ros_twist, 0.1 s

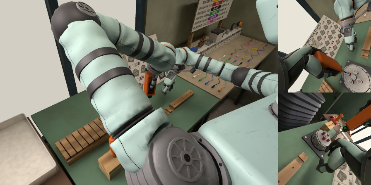R 503 -134 115, 0 0 -100, -39 92 0, 15, tips 14 20 91, 14 59 92, 5 36 62. L 456 8 260, 1 -2 -100, -99 14 -1, 36, tips 6 -14 104, 22 -62 106, 7 -63 106. Base. Camera -42 341 709, 66 -37 -65, -45 -89 6

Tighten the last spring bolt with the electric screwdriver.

right_twist: {linear: {x: 0.000, y: 0.000, z: 0.000}, angular: {x: 0.00, y: 0.00, z: 0.00}}
right_gripper: {position: 0.016}
right_thumb: {thumb_x: 0.000, thumb_y: 0.000, thumb_z: 0.000}
right_index: {index_x: 0.000, index_y: 0.000, index_z: 0.000}
right_middle: {middle_x: 0.000, middle_y: 0.000, middle_z: 0.000}
left_twist: {linear: {x: 0.003, y: -0.003, z: 0.003}, angular: {x: -0.01, y: -0.02, z: 0.23}}
left_gripper: {position: 0.021}
left_thumb: {thumb_x: 0.000, thumb_y: 0.000, thumb_z: 0.000}
left_index: {index_x: 0.000, index_y: 0.000, index_z: 0.000}
left_middle: {middle_x: 0.000, middle_y: 0.000, middle_z: 0.000}
cmd_vel: {linear: {x: 0.000, y: 0.000}, angular: {z: 0.00}}
